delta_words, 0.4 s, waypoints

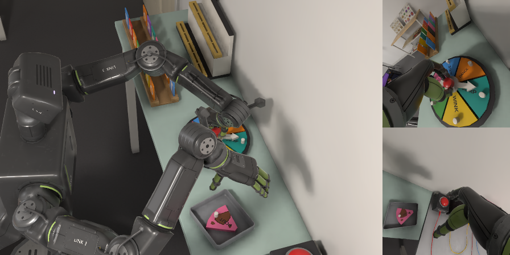R 138 1157 810, 0 100 0, 100 0 7, 96, tips 15 -12 123, 21 106 124, 4 106 125, -13 107 122, -28 104 102. L 113 1422 1203, 0 100 0, 51 0 -86, 27, tips 16 -28 123, 23 -70 125, 6 -69 124, -10 -40 65, -21 -39 59. Camera 1478, 2 76 65, 100 -2 0

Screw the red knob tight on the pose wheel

R left 1 tipaway 0 L left 1 cw 3 close 20t503472490i499515496m499515495r500500498l500500498
